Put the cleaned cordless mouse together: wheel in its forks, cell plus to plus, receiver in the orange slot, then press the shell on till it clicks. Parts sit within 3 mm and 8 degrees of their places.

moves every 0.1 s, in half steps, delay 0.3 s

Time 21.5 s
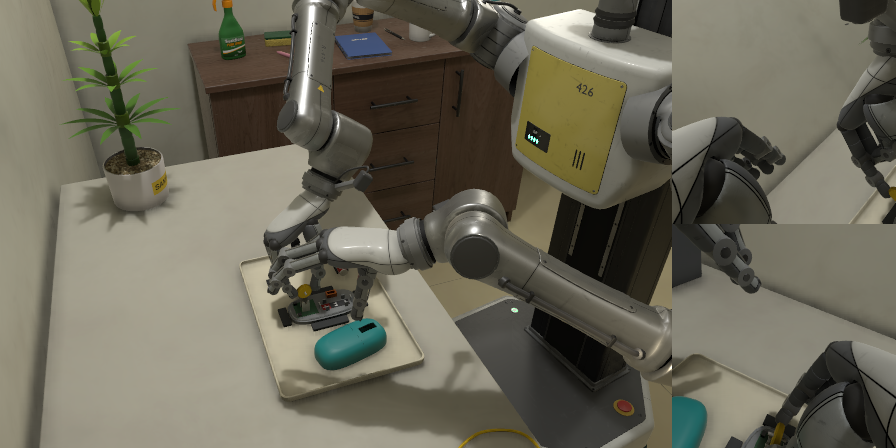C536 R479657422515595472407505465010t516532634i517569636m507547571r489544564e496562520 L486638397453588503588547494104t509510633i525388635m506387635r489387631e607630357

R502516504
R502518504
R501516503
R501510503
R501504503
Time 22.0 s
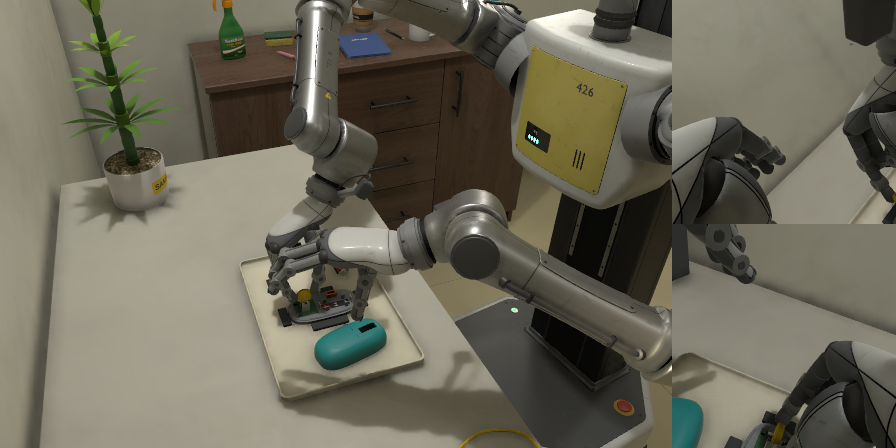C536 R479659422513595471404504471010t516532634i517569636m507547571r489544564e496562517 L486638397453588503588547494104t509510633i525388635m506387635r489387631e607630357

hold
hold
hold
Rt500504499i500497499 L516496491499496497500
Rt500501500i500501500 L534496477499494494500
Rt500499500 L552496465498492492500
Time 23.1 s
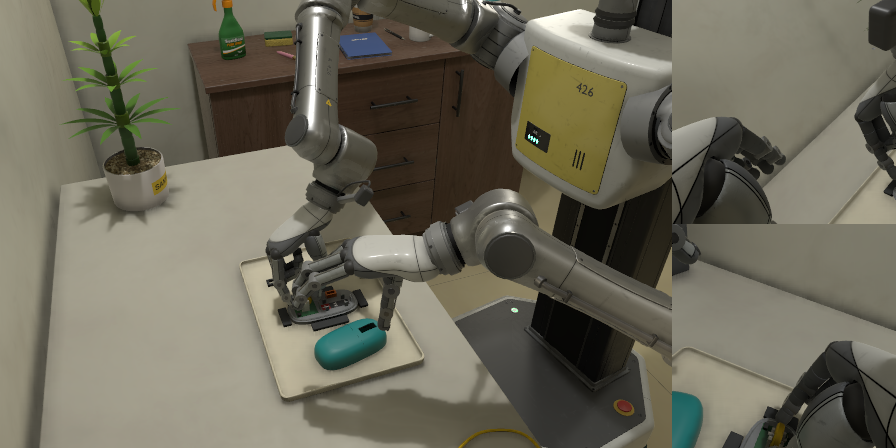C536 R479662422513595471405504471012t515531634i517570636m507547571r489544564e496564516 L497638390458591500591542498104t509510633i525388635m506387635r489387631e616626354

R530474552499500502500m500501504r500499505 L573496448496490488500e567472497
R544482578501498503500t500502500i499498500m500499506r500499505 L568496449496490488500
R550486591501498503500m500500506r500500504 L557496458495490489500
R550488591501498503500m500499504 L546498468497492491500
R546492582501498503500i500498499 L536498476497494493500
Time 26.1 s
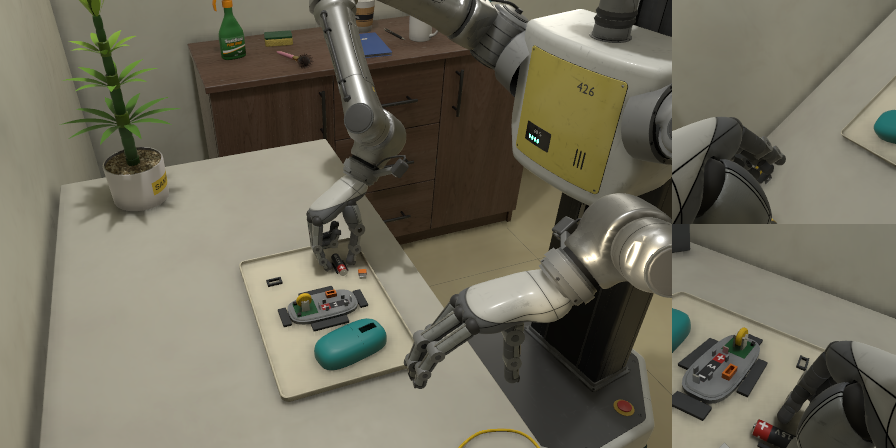C536 R493667450510595471405500467014t515529634i516572635m507547580r489543571e494558532 L530638364477597488596525512104t509510633i525388635m506387635r489387631e648608352

Rt501507499i500496500
Rt501507499i500496500
Ri501495500
Rt501505500
Rt500502499i500498499
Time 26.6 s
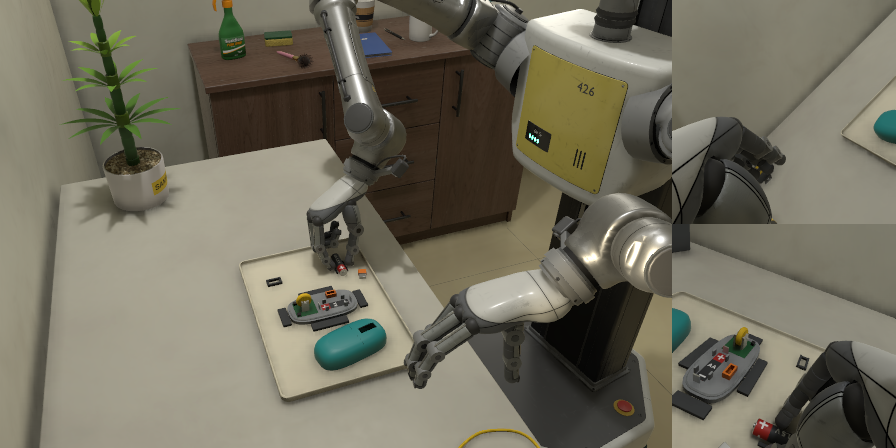C536 R493667450510595471405501467007t516534635i517566635m507547580r489543571e494558532 L530638364477597488596525512104t509510633i525388635m506387635r489387631e648608352

Rt501507498i501494498m500500498r500500499
Rt501511496i501491496m500500496r500500497
Rt501511497i501491497
Rt501511497m500500497r500500497
Rt501510497m500500497r500500497
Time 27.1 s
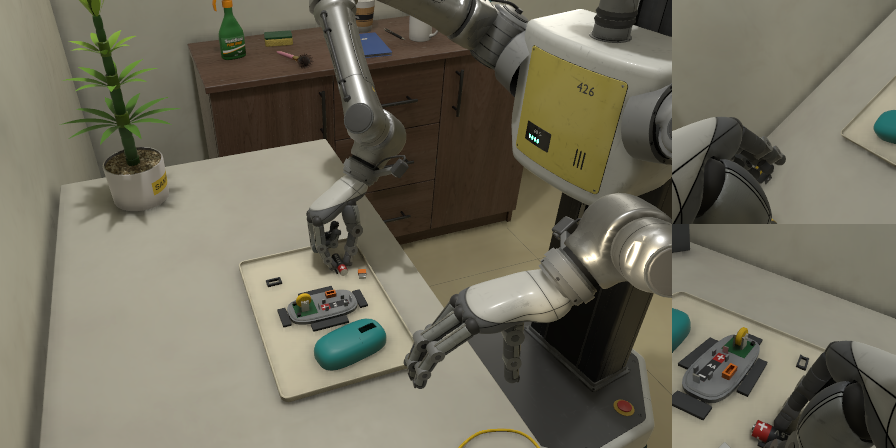C536 R493667450510595471405500467003t516536634i517563635m507547580r489543571e494558532 L530638364477597488596525512104t509510633i525388635m506387635r489387631e648608352

Rt501510497m500500497r500500497
Rt501510497m500500497r500500497
R501498503500502500500t501510497m500500497r500501497
R501488498502506501500
R501476491504512501500t500508498i501493498m500500497r500501497
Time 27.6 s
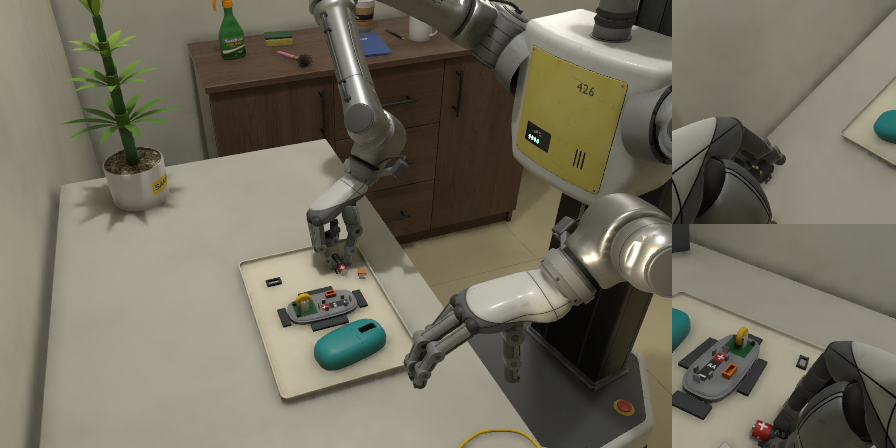C536 R493667450510595471405500468001t516537634i517563635m507547575r489544566e494558532 L530638364477597488596525512104t509510633i525388635m506387635r489387631e648608352

R502476479507528500500t500505499i500496499m500500497r500501498
R500484471512544501500t500504499m500501499r500501500e532488420
R502488465515554503500m500500501r500500502
R503486463514558504500t500506498i501494498
R503486466513560506500t500507498i501493498r500500501
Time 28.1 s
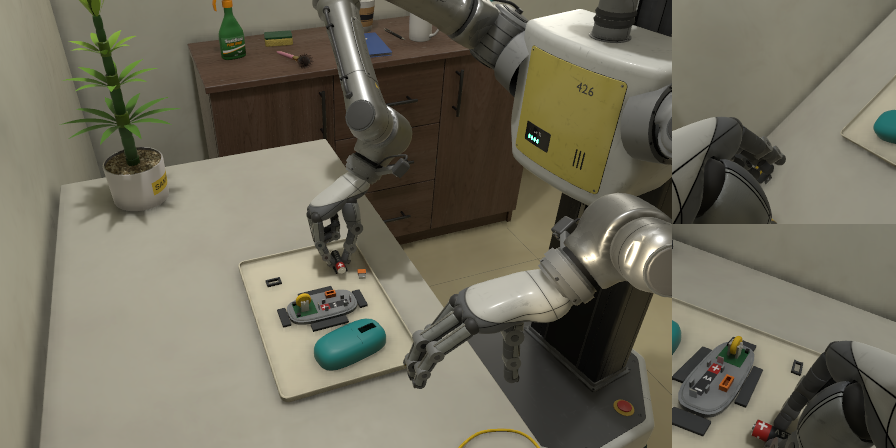C536 R492664448507596473402501479002t516537634i517563635m507548570r489545561e497555527 L530638364477597488596524512104t509510633i525388635m506387635r489387631e649608352

R502486465511560509500t500508498i501492498m500500499r500501499
R502488465508560510500t501509497m500501498r500501498
R504488465505560511500t501509497i502490497
R503488466504558512500t501509497m500501498r500501498
R502490465503558514500t501509497i502489496
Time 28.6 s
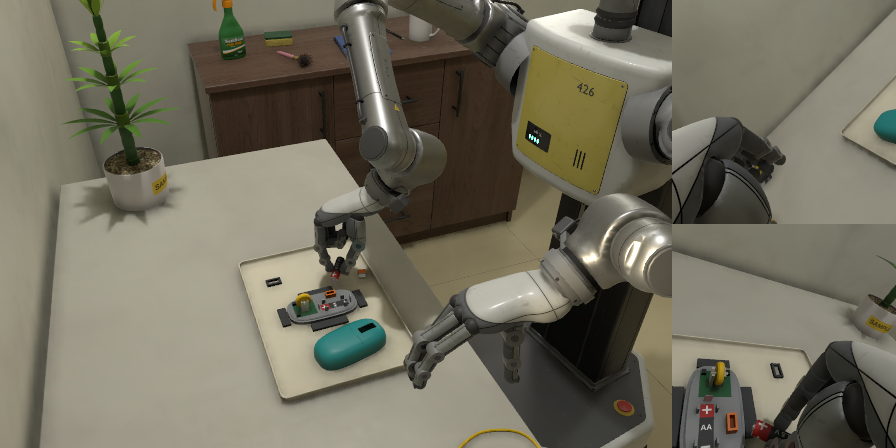C536 R492661440493598484404497527002t516537634i517563635m507547571r489545563e507557502 L530638364477597488596524512104t509510633i525388635m506387635r489387631e648608352

R501494467500558514500t501510497
R501496467497554515500
R500500471497548515500
R501504477497538515500
R502506487497526512500
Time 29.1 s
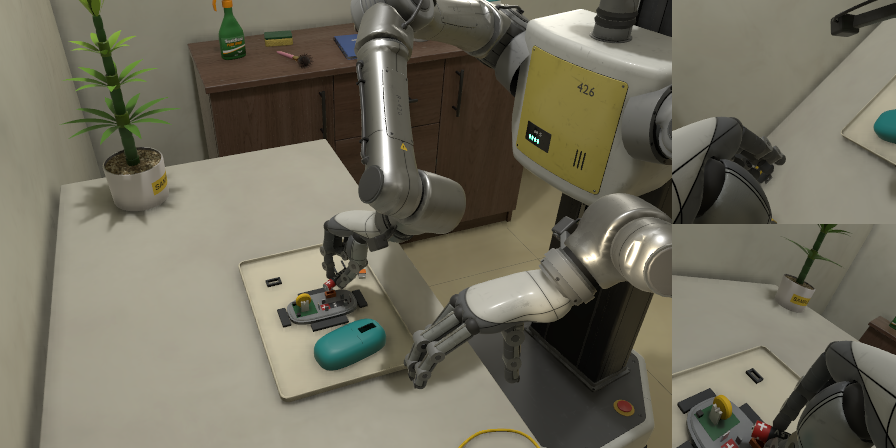C536 R492658430477597497434486574002t516537634i518562635m507549568r489547560e517569483 L530638364477597488596524512104t509510633i525388635m506387635r489387631e648608352

R501506496497518508500
R500504500t501509498i501492498
Rt500506499i500495499r500499501
Rt501505499i500496499m500499502r500499502
Rm500499503r500499503
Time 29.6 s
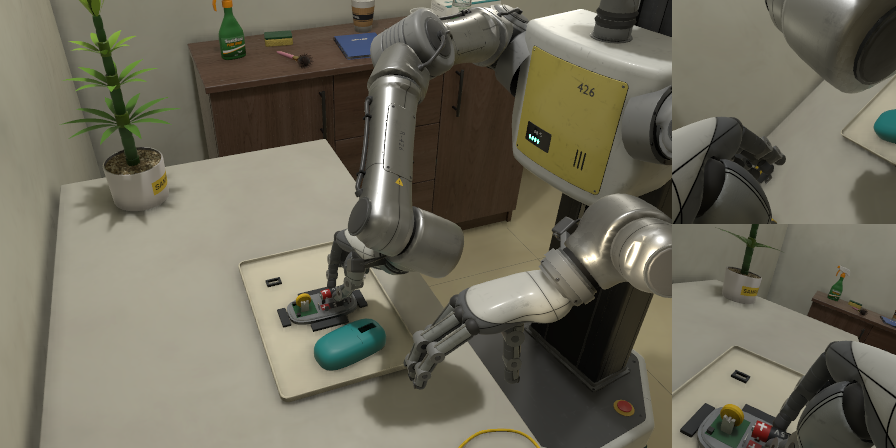C536 R491659423465594507469482593002t516537634i518562635m507549568r489547560e524582473 L530638364477597488596525512104t509510633i525388635m506387635r489387631e648608352

Rm500499504r500499503
R499504504497500501500
R498510506497502501500
R499514504
R501514503
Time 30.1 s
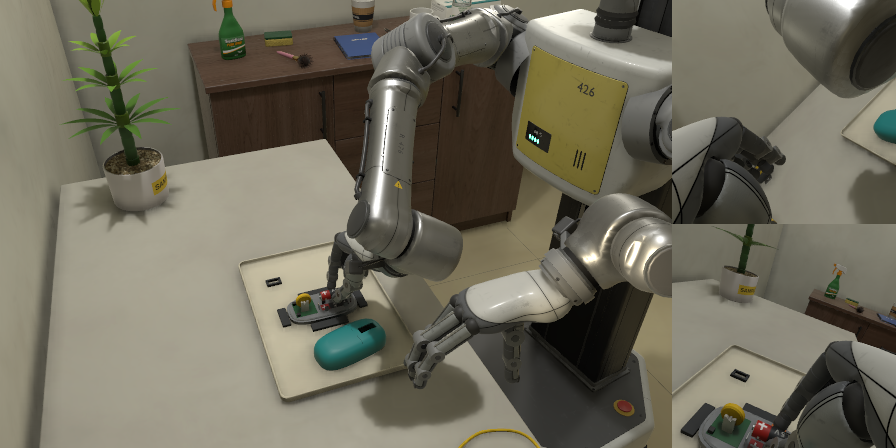C536 R491660423465594507469482593002t516537634i517563636m507548571r489545563e524582472 L530638364477597488596525512104t509510633i525388635m506387635r489387631e648608352

R502510504
R502508504
Ri501494498
Rt501506498i501493497
Rt501507498i501492497m500500499r500500499
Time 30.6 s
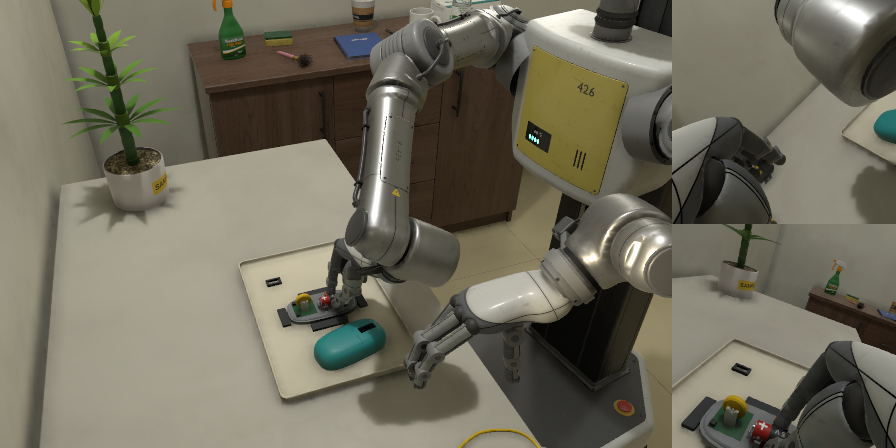C536 R491663424465593506470483594002t516537634i517563636m507547572r489545564e523584472 L530638364477597488596525512104t509510633i525388635m506387635r489387631e648608352

Rt501509497i501491497m500501497r500501498
Rt501508498i501492498m500500498
R501500503t500503499i500497499m500499500r499500500
R501498503t500499500i500500499m500500502r500499502
R505488503i500501500m500500502
